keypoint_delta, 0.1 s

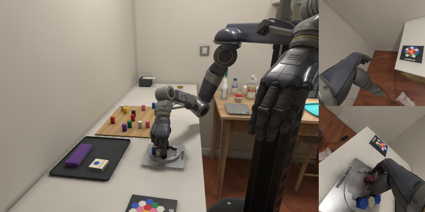R 17 473 764, -1 100 0, -16 0 -99, 16, tips 15 26 124, 15 69 125, 6 45 64, -10 43 56, -22 42 51. L 213 169 373, 0 100 0, 79 0 62, 96, tips 15 12 123, 21 -106 124, 4 -106 125, -13 -107 122, -28 -104 102. Base. Camera 522, 0 34 94, 100 1 0

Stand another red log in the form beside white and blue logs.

R500495500501499504500499495t500498500i500501500m500500506r500498504l500498504 L500500500500500500500500500 B500500500
